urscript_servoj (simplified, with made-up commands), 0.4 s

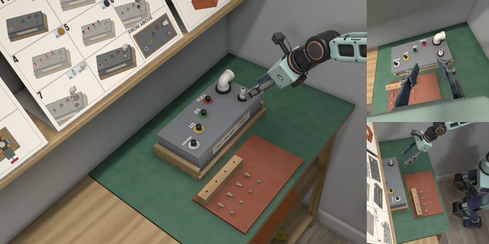R joints 30 5 41 110 7 27 -16, 587 125 1034, 60 23 -77, 36 -93 0, 60. Torso joints 229. Base. Camera -160 704 1871, 64 -28 -71, -49 -87 -10
servoj([0.5221, 0.0955, 0.7200, 1.9159, 0.1262, 0.4708, -0.2854])
rq_move(145)
set_torso([0.229])
set_base([0.000, 0.000, 0.0000])

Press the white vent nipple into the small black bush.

halt
